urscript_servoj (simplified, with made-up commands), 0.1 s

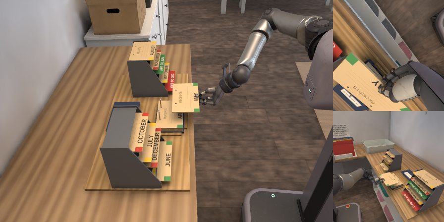R joints 75 70 68 130 9 55 89, 476 -177 857, 99 9 -10, -10 -1 -99, 0, tips 13 32 104, 21 43 105, 6 44 104, -9 35 47. Torso joints 766. Base. Camera 433 758 1561, 15 -76 -64, -99 -14 -6
servoj([1.3139, 1.2201, 1.1955, 2.2752, 0.1605, 0.9544, 1.5489])
rq_move(255)
set_thumb([0.013, 0.032, 0.104])
set_index([0.021, 0.043, 0.105])
set_middle([0.006, 0.044, 0.104])
set_ring([-0.009, 0.035, 0.047])
set_torso([0.766])
set_base([0.000, 0.000, 0.0000])

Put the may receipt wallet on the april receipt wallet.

servoj([1.2930, 1.1143, 1.2172, 2.2854, 0.1602, 1.0615, 1.5916])
rq_move(254)
set_thumb([0.017, 0.053, 0.094])
set_index([0.018, 0.034, 0.101])
set_middle([0.005, 0.035, 0.100])
set_ring([-0.009, 0.036, 0.046])
set_base([0.000, 0.000, -0.0001])
